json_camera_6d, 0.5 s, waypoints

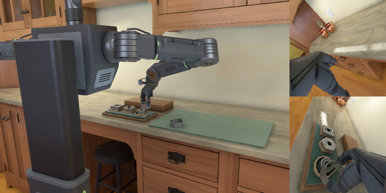R 8 36 1260, 3 98 21, -38 -18 91, 47, tips 13 10 105, 20 69 105, 5 69 105, -8 36 47, -18 35 42. L -641 -78 1352, 3 97 22, 33 20 -92, 81, tips 13 10 103, 18 -89 104, 3 -90 105, -11 -90 102, -24 -88 86. Base. Camera 403, -3 -97 -22
{"right": {"position": [0.008, 0.036, 1.260], "rotation": [-0.922, 0.110, -0.370, -0.385, -0.181, 0.905], "gripper": 0.047, "thumb": [0.013, 0.010, 0.105], "index": [0.020, 0.069, 0.105], "middle": [0.005, 0.069, 0.105], "ring": [-0.008, 0.036, 0.047], "little": [-0.018, 0.035, 0.042]}, "left": {"position": [-0.641, -0.078, 1.352], "rotation": [0.943, -0.105, 0.316, 0.331, 0.198, -0.923], "gripper": 0.081, "thumb": [0.013, 0.010, 0.103], "index": [0.018, -0.089, 0.104], "middle": [0.003, -0.090, 0.105], "ring": [-0.011, -0.090, 0.102], "little": [-0.024, -0.088, 0.086]}, "base": [0.000, 0.000, 0.000]}

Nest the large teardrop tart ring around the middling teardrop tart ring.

{"right": {"position": [-0.020, 0.043, 1.284], "rotation": [-0.929, 0.112, -0.353, -0.369, -0.192, 0.909], "gripper": 0.033, "thumb": [0.014, 0.034, 0.100], "index": [0.019, 0.056, 0.103], "middle": [0.004, 0.057, 0.102], "ring": [-0.008, 0.036, 0.047], "little": [-0.018, 0.035, 0.042]}, "left": {"position": [-0.641, -0.078, 1.352], "rotation": [0.943, -0.105, 0.315, 0.331, 0.199, -0.923], "gripper": 0.081, "thumb": [0.013, 0.010, 0.103], "index": [0.018, -0.089, 0.104], "middle": [0.003, -0.090, 0.105], "ring": [-0.011, -0.090, 0.102], "little": [-0.024, -0.088, 0.086]}, "base": [0.000, 0.000, 0.000]}
